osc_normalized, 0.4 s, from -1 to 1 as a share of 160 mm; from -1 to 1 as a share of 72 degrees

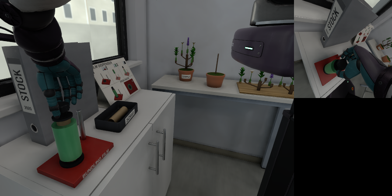R 577 150 181, 0 2 -100, 44 -90 -2, 48, tips 15 15 124, 21 78 126, 4 78 125, -13 78 121, -28 80 109. Base. Camera 293 467 344, 19 -91 -36, -98 -19 -1

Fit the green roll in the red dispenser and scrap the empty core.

[-0.005, -0.006, -0.010, 0.001, 0.003, 0.512, 0.01, 0.000, 0.000, 0.000, 0.000, 0.000, 0.000, 0.000, 0.000, 0.000, 0.000, 0.000, 0.000, 0.000, 0.000, 0.000, 0.000, 0.000, 0.000]
